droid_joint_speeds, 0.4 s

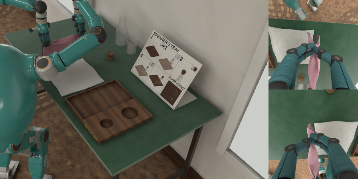R joints -34 132 93 91 -67 105 -3, 491 -301 190, 0 0 -100, -71 -70 0, 0, tips 0 -5 142, 12 -1 142, -12 8 145. L joints 160 26 -79 94 -55 88 147, 323 -134 188, 0 0 -100, 71 71 0, 0, tips 0 8 143, 12 -4 145, -12 -8 145. Torso joints 276. Base. Camera -1177 -780 1208, 77 4 -64, 13 -99 9

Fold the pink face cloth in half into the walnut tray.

[0.00, 0.01, 0.00, -0.01, 0.00, 0.00, 0.00, 1.00, 0.000, 0.000, 0.000, 0.000, 0.000, 0.000, 0.000, 0.000, 0.000, 0.00, 0.00, 0.00, 0.00, 0.00, 0.00, 0.00, 1.00, 0.000, 0.000, 0.000, 0.000, 0.000, 0.000, 0.000, 0.000, 0.000, 0.000, -0.135, -0.142, 0.004]
